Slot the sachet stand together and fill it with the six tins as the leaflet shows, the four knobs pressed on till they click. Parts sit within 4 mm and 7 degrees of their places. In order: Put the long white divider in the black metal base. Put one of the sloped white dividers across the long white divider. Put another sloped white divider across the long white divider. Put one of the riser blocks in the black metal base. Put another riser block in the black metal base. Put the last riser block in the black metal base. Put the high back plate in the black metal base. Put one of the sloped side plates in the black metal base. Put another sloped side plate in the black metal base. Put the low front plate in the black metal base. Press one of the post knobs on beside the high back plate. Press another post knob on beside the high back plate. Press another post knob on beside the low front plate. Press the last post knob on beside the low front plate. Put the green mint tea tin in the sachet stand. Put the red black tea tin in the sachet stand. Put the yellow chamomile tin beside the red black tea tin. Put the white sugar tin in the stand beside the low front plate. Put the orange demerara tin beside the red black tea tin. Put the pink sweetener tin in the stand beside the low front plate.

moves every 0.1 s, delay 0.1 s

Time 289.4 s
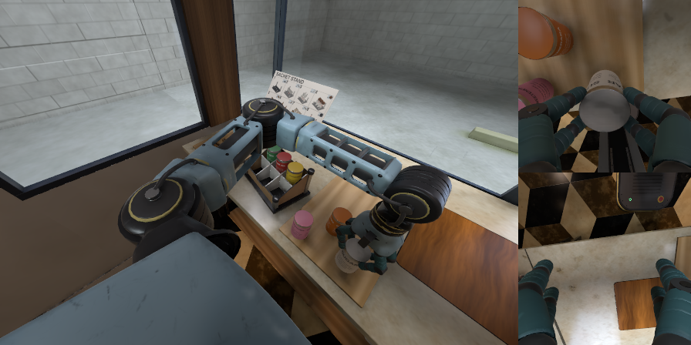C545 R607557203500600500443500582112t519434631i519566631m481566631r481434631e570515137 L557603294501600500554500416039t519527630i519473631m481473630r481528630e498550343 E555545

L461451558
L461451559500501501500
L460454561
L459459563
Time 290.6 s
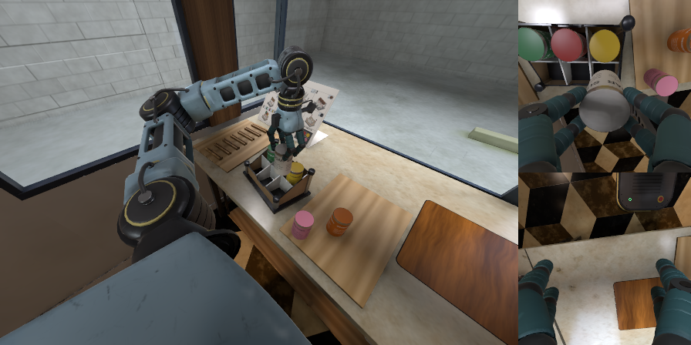C545 R607557203500600500443500582112t519434631i519566631m481566631r481434631e571515137 L516583360501600499552498414039t519527630i519473631m481473630r481528630e445550344 E555545

L457529564
L461528558
L469525544
L479522530
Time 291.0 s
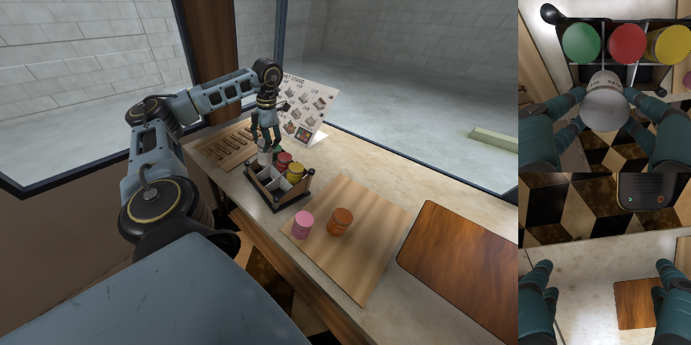C545 R607557203500600500443500582112t519434631i519566631m481566631r481434631e571515137 L504592379500600498551498414039t519527630i519473631m481473630r481528630e439552341 E555545

L488515516
hold
hold
hold
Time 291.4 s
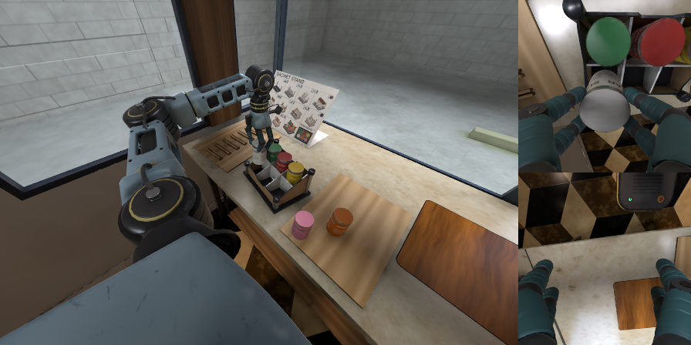C545 R607557203500600500443500582112t519434631i519566631m481566631r481434631e571515137 L501596384500600499551499414039t519527630i519473631m481473630r481528630e438553341 E555545

hold
hold
L499499499
L499499498
hold
L500499498
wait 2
L500512497501501501500
